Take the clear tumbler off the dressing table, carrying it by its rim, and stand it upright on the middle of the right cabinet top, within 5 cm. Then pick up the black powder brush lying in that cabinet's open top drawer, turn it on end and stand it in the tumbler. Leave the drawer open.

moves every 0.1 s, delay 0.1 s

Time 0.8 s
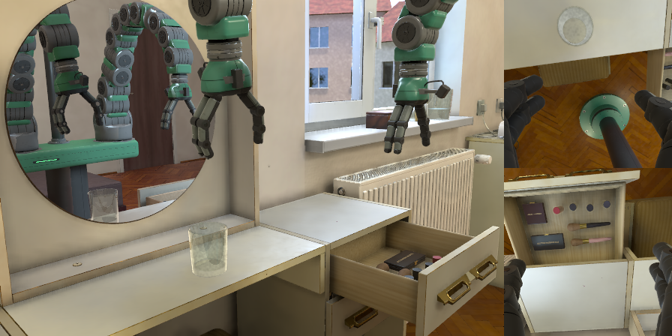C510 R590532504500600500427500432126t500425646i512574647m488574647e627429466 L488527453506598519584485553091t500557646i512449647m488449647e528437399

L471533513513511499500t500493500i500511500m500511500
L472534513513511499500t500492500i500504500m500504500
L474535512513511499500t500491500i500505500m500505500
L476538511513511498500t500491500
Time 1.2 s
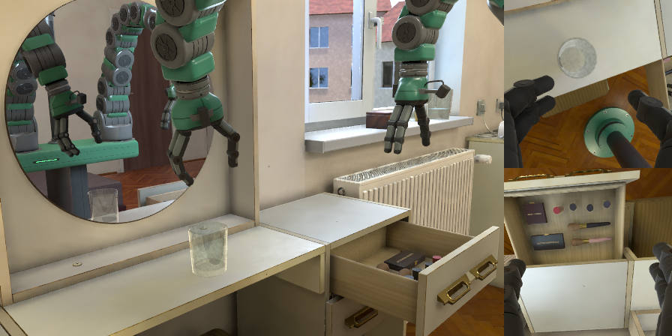C510 R590532504500600500427500432126t500425646i512574647m488574647e627429466 L477540459512593535590475535073t500548646i512458647m488458647e514452398

L477537510513510498500t500502500i500501500m500501500
L479538509512510499500t500495499i500507499m500507499
L484531507510508500500t500498500i500501500m500501500
L489522504507506500500
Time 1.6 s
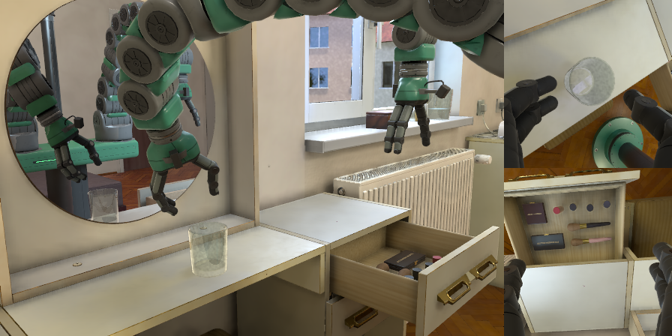C510 R590532504500600500427500432126t500425646i512574647m488574647e627429466 L468555463520586547593469518064t500543646i512463646m488463646e504471398

L494511502505503500500t500496500i500502500m500502500
L498505501t500497500i500499500m500499500
hold
hold
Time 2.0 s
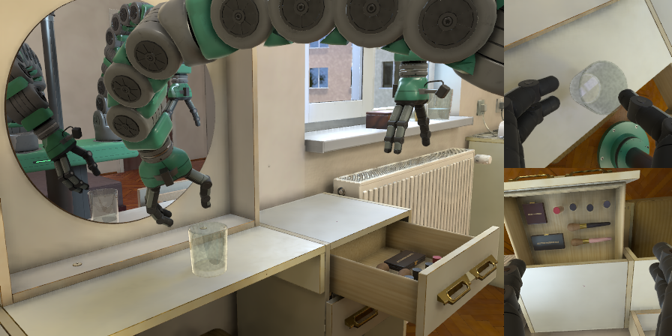C510 R590532504500600500427500432126t500425646i512574647m488574647e627429466 L467558464521584550594468514061t500540646i512462647m488462647e502475398

Li500501500m500501500
L500503502t500494500i500507500m500507500
L500507504t500488500i500512500m500512500
L501514506t500488500i500512500m500512500
L501519507t500487500i500512500m500512500
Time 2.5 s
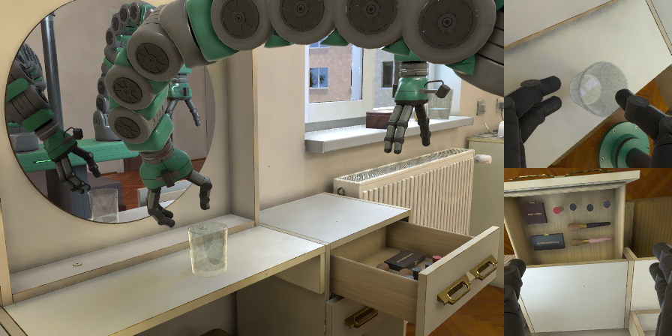C510 R590532504500600500427500432126t500425646i512574647m488574647e627429466 L467559465521584550594468514047t500533646i512469647m488469647e502477399

L501521506500500500500t500493500i500505500m500505500
L500520504t500492498i500506499m500506499
L500516502t500497500i500502500m500502500
L500513501t500496500i500505500m500505500
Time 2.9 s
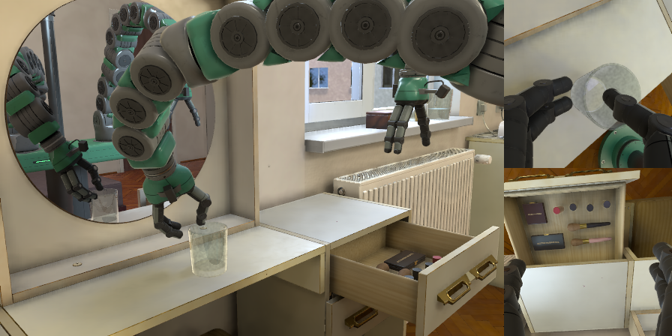C510 R590532504500600500427500432126t500425646i512574647m488574647e627429466 L467568467521584550594468514028t500522645i512477646m488477646e501483402

L500511500t500497499i500502499m500502499
L500509500t500486495i500511497m500511497
Lt500498500i500501500m500501500
Lt500492498i500506499m500506499
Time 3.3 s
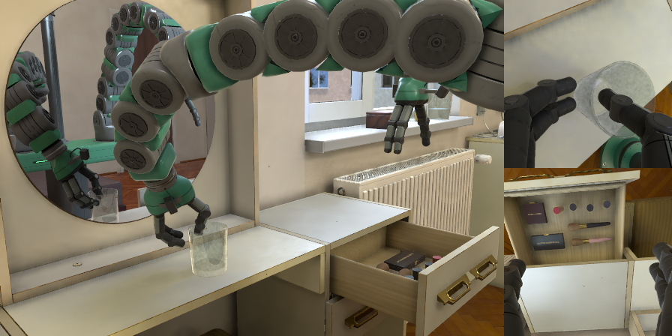C510 R590532504500600500427500432126t500425646i512574647m488574647e627429466 L467572467521584550594468514014t500514643i512484645m488484645e501485402

Lt500506503i500497502m500497502
Li500498501m500498501
Lt500502502i500500501m500500501
Lt500496500i500504500m500504500
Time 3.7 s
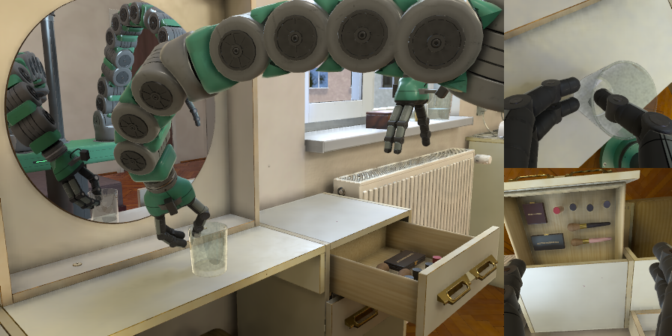C510 R590532504500600500427500432126t500425646i512574647m488574647e627429466 L467572467521584550594468514017t500517645i512483646m488483646e501485402

Lt500495500
Lt500495500i500505500m500505500
Lt500496500i500504500m500504500
Lt500495500i500504500m500504500
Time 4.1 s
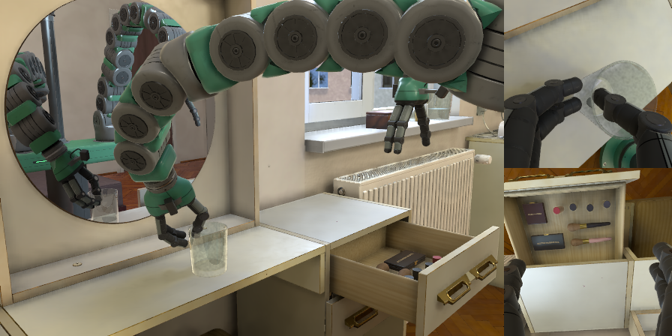C510 R590532504500600500427500432126t500425646i512574647m488574647e627429466 L467572467521584550594468514008t500512645i512487646m488487646e501485402

Lt500495500i500505500m500505500
Lt500495500
Lt500501500i500505500m500499500
Lt500498499i500501500m500502499
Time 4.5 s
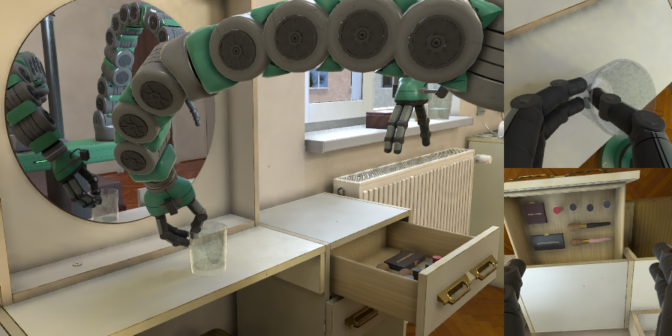C510 R590532504500600500427500432126t500425646i512574647m488574647e627429466 L467572467521584550594468514000t500508646i512492647m488490647e501485402

L500501500t500489494i500507497m500509496
Lt500479489i500512493m500516493
Lt500481490
Lm500514494
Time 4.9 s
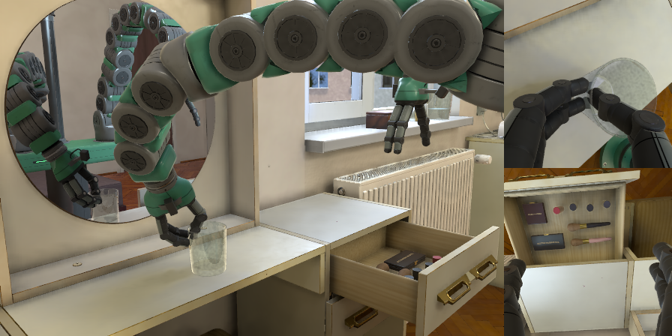C510 R590532504500600500427500432126t500425646i512574647m488574647e627429466 L467572467521584550594468514000t500507645i512494646m488491646e501485402

hold
Li500512495
hold
L500499500
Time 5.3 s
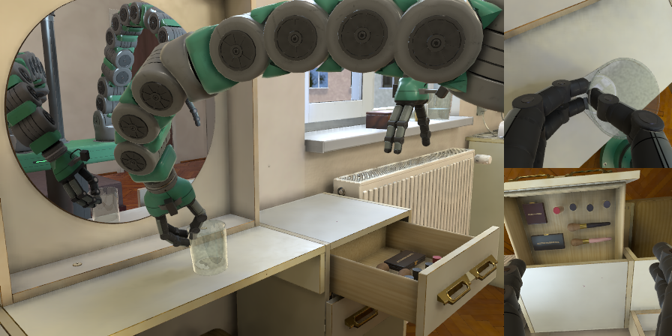C510 R590532504500600500427500432126t500425646i512574647m488574647e627429466 L467572467521584550594468514000t500506645i512493646m488491646e501485402

L500494500
L500487500
L500476500
L500469499
